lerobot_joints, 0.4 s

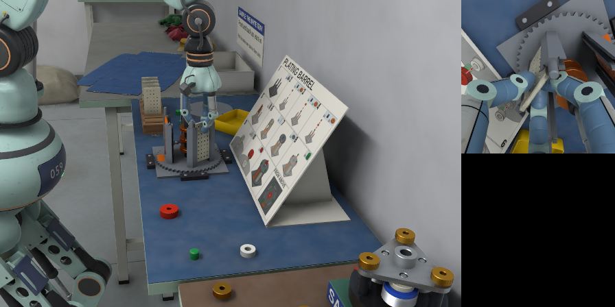R joints -4 17 115 -3 38 -131, 420 23 112, 3 -2 -100, -73 68 -4, 0, tips 0 -11 147, 6 4 146, -5 4 145. Torso joints 260. Base. Camera 585 -1061 556, -8 90 -43, 99 10 3
{"j1.pos": -3.9, "j2.pos": 16.8, "j3.pos": 115.2, "j4.pos": -3.4, "j5.pos": 37.9, "j6.pos": -130.7, "grip.pos": 0, "thumb_x.pos": 0.0, "thumb_y.pos": -11.3, "thumb_z.pos": 146.9, "index_x.pos": 6.3, "index_y.pos": 3.6, "index_z.pos": 145.9, "middle_x.pos": -4.8, "middle_y.pos": 3.7, "middle_z.pos": 144.8, "t1.pos": 260.3, "forward.pos": 0.0, "left.pos": 0.0, "turn_left.pos": 0.0}

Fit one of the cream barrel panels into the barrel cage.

{"j1.pos": -3.9, "j2.pos": 16.6, "j3.pos": 115.1, "j4.pos": -3.4, "j5.pos": 38.1, "j6.pos": -130.7, "grip.pos": 4, "thumb_x.pos": 0.0, "thumb_y.pos": -14.7, "thumb_z.pos": 147.1, "index_x.pos": 9.6, "index_y.pos": 5.0, "index_z.pos": 146.1, "middle_x.pos": -8.0, "middle_y.pos": 5.6, "middle_z.pos": 145.0, "t1.pos": 260.3, "forward.pos": 0.2, "left.pos": -0.2, "turn_left.pos": 0.0}
